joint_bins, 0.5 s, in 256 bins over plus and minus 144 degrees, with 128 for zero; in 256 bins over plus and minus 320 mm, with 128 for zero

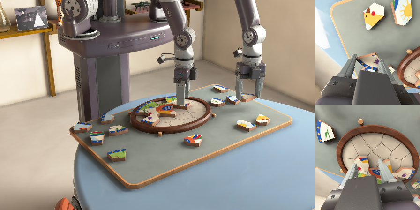R joints -37 29 46 81 1 24 -1, 365 43 74, 0 0 -100, 60 -80 0, 61. L joints 9 54 6 97 0 23 -33, 481 257 72, 1 0 -100, -40 -92 0, 65. Torso joints 682. Base. Camera 1406 -833 688, -73 53 -43, 59 81 0

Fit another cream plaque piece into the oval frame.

142 139 120 115 128 137 114 177 114 119 135 143 129 115 110 149 128 128 128 128
